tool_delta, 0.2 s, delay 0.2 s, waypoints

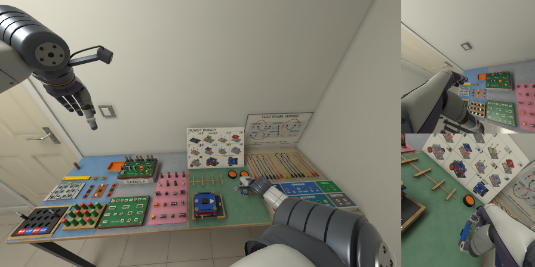R 240 709 439, 2 100 0, -7 0 100, 23, tips 15 20 124, 15 73 125, 6 44 64, -10 41 57, -22 41 52. L -335 197 365, 0 100 0, 61 0 -80, 96, tips 15 12 123, 21 -106 124, 4 -106 125, -13 -107 122, -28 -104 102. Base. Camera 786, 0 57 82, 100 0 0

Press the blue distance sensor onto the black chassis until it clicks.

R593469494500502500485t502524494i503476493m500501499r499503498l500500500 L501500500 B500500500
